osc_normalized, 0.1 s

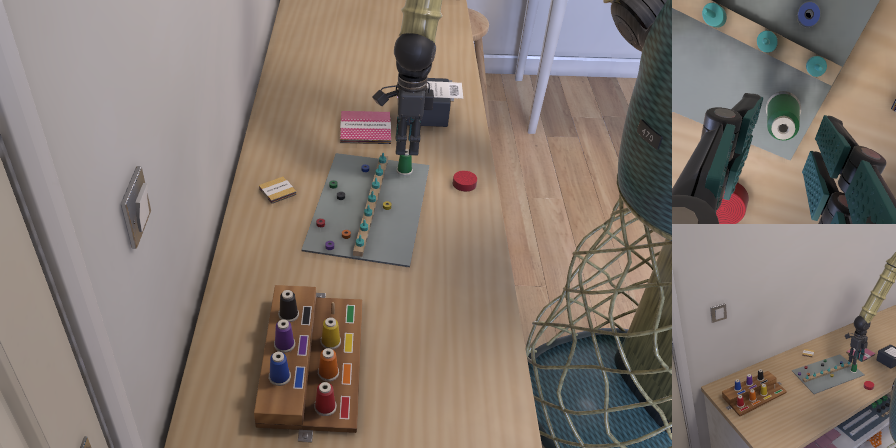R 480 -415 92, 0 0 -100, -36 -93 0, 44. Base. Camera 1066 863 1080, -23 -71 -67, -95 31 0

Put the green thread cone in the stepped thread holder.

[0.002, 0.001, -0.020, 0.000, 0.000, 0.000, 0.21, 0.000, 0.000, 0.000]
